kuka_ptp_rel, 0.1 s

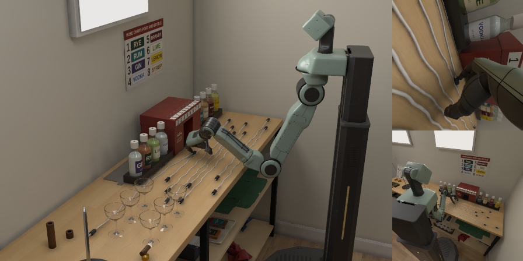R joints -7 17 113 -42 -98 -15, 599 -102 29, -19 -62 -77, 97 -21 -7, 60, tips 20 2 149, 20 111 150, 8 52 90, -14 48 80. Torso joints 516. Base. Camera 155 2368 1125, 17 -91 -37, -98 -19 0

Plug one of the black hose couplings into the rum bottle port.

PTP_REL {A1 -0.19, A2 0.30, A3 0.80, A4 -0.24, A5 -0.91, A6 -0.66}
